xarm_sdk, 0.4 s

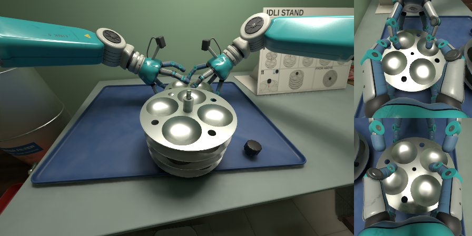R 535 -123 50, 1 67 -74, 71 -53 -47, 84, tips 0 -49 123, 49 0 123, 0 49 124, -50 0 124. L 537 -46 64, -1 -84 -54, -72 -37 59, 113, tips 0 64 123, 63 0 123, 0 -63 123, -64 0 123. Base. Head -6 42. Camera 160 -9 257, 74 -8 -67, -10 -99 0
right.set_servo_cartesian([535.1, -122.7, 49.6, -147.9, -28.5, 36.5])
right.set_gripper_position(569)
right.move_thumb(0.0, -48.8, 123.4)
right.move_index(49.2, 0.0, 123.3)
right.move_middle(0.0, 48.9, 123.6)
right.move_ring(-50.4, 0.0, 123.8)
left.set_servo_cartesian([537.1, -46.3, 64.3, 132.8, -36.8, -30.0])
left.set_gripper_position(765)
left.move_thumb(0.0, 63.5, 123.4)
left.move_index(63.4, 0.0, 123.2)
left.move_middle(0.0, -63.3, 123.4)
left.move_ring(-64.0, 0.0, 123.1)
base.move(0.0, 0.0, 0.0)
head.move(-6.0, 42.1)

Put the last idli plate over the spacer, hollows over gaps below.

right.set_servo_cartesian([534.7, -126.2, 86.7, -152.5, -25.5, 38.5])
right.set_gripper_position(563)
right.move_thumb(0.0, -48.9, 123.3)
right.move_index(49.5, 0.0, 123.3)
right.move_middle(0.0, 48.2, 123.1)
right.move_ring(-50.2, 0.0, 123.7)
left.set_servo_cartesian([536.6, -42.1, 99.6, 138.2, -34.1, -33.1])
left.set_gripper_position(770)
left.move_thumb(0.0, 63.6, 123.6)
left.move_index(63.7, 0.0, 123.1)
left.move_middle(0.0, -64.2, 123.3)
left.move_ring(-64.2, 0.0, 122.8)
